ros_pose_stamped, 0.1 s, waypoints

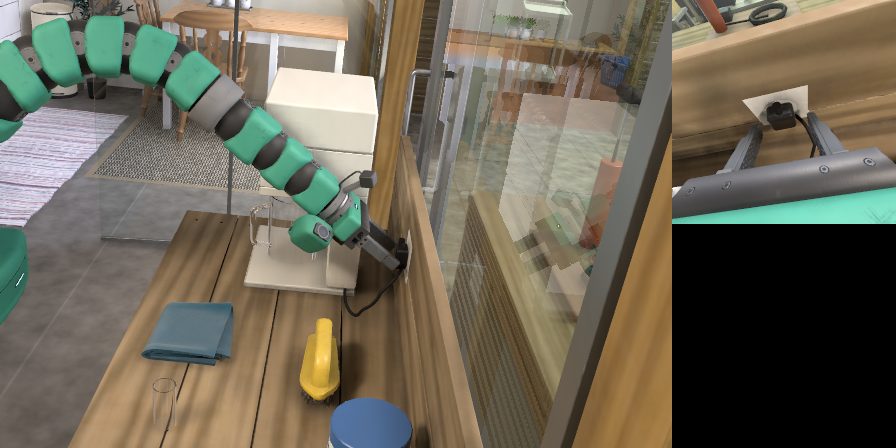R 817 69 995, 80 0 -60, 0 -100 0, 63. Camera 682 -1066 1579, 3 90 -43, 99 2 10
pose: {position: {x: 0.8173, y: 0.0693, z: 0.9953}, orientation: {x: -0.895, y: -0.001, z: -0.446, w: 0.001}}
gripper: {position: 0.0632}

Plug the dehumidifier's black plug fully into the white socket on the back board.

pose: {position: {x: 0.7766, y: 0.0610, z: 1.0193}, orientation: {x: -0.894, y: 0.000, z: -0.447, w: 0.003}}
gripper: {position: 0.0739}
